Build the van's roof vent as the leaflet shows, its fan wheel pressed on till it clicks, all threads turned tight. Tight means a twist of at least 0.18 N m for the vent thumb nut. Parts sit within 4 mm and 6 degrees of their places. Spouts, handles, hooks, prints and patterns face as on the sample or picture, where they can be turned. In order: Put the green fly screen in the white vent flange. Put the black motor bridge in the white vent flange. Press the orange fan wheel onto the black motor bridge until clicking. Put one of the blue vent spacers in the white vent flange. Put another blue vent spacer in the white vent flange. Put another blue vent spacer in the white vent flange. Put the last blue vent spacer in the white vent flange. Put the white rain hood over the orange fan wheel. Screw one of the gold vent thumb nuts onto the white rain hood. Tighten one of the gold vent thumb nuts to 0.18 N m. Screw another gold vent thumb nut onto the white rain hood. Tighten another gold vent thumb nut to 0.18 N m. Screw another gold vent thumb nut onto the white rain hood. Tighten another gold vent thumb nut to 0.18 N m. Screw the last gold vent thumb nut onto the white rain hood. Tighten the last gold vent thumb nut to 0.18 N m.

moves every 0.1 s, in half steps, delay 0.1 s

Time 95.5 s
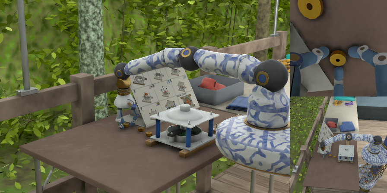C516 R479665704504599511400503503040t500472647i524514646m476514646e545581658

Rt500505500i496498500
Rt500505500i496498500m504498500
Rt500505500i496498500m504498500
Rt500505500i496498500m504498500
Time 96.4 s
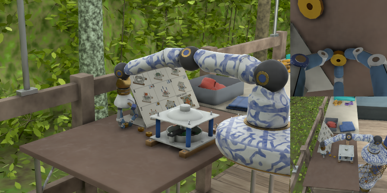C516 R479665704504599511400503503025t500480647i517511647m481511647e545581658

Rt500508497i492495497m510494496
R500496500i492495497
R500480500499492498500t500508497i492495496m509494496
R501460497498478496500e512478507
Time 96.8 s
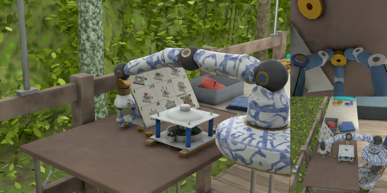C516 R479665704504599511400503503023t500482646i517510646m483511646e545581658

R505444487496452495500i491494495m510493495e526460521
R509436472495426494500t500509496e536448529
R512440455493410495500t500510496i490493495m512492494e542438527
R516444441490404494500t500511495i488493494m513492493
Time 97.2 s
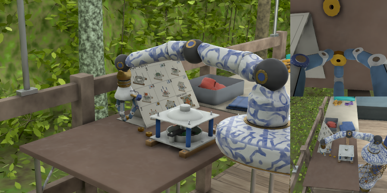C516 R480654701503599510405506468023t500482646i517510646m483511646e550573662

R524452433491404495500
R527456432489404496500
R533458433490402498500
R537458434490402498500e550452512
